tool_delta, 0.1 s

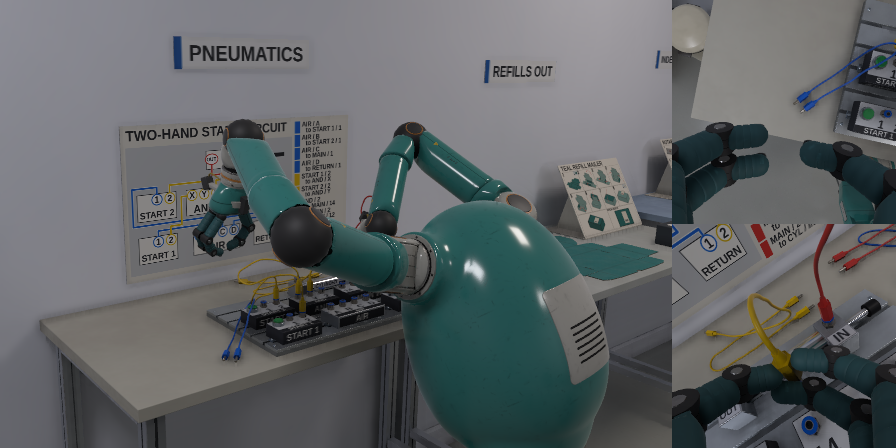R 22 518 1788, -38 53 75, 91 33 23, 0, tips 0 -10 130, 12 12 132, -12 -2 128. L -213 388 1355, -21 96 19, 66 0 75, 21, tips 0 20 130, 12 -19 131, -12 -18 130. Base. Camera 1489, 0 24 97, 100 -2 0

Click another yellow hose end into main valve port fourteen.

R489500492503505501500t500507496i500485491m500499499 L500500500500500500501t500500500i500500500m500501500
